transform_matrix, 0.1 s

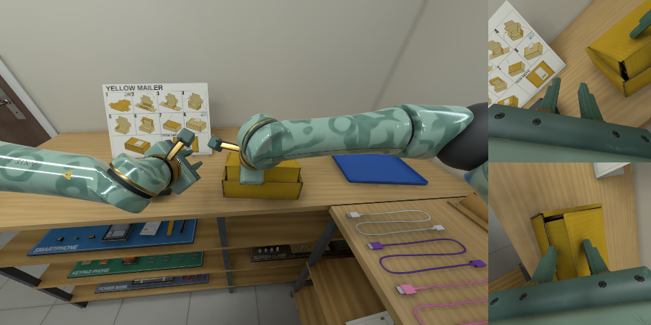R 571 1 114, 61 17 -77, 79 -2 62, 44. L 571 141 148, 89 -14 -43, -42 -61 -67, 30. Base. Head 0 37. Camera 209 0 411, 80 0 -60, 0 -100 0
right matrix: -0.085 0.787 0.611 0.571 0.986 -0.022 0.166 0.001 0.144 0.617 -0.774 0.114; gripper: 0.044
left matrix: 0.173 -0.420 0.891 0.571 -0.782 -0.609 -0.136 0.141 0.599 -0.673 -0.434 0.148; gripper: 0.030
base: 0.000 0.000 0.000
head: 0.001 0.649

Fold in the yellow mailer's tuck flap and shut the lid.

right matrix: -0.059 0.856 0.513 0.568 0.986 -0.029 0.161 0.001 0.153 0.516 -0.843 0.113
left matrix: 0.135 -0.429 0.893 0.572 -0.832 -0.539 -0.133 0.137 0.538 -0.725 -0.429 0.146
